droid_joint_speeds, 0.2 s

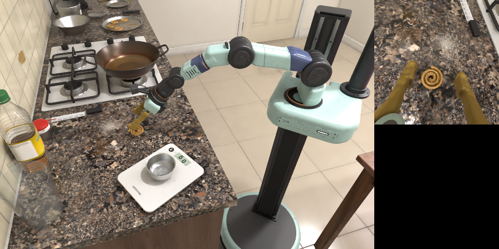R joints 65 70 54 2 14 -2, 296 -495 971, 29 -60 -75, -90 -43 0, 70. Torso joints 823. Camera 858 18 1593, -66 -36 -66, -48 88 0

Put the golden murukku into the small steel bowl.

[-0.01, 0.05, -0.05, -0.09, -0.02, 0.10, 0.29, 0.000]
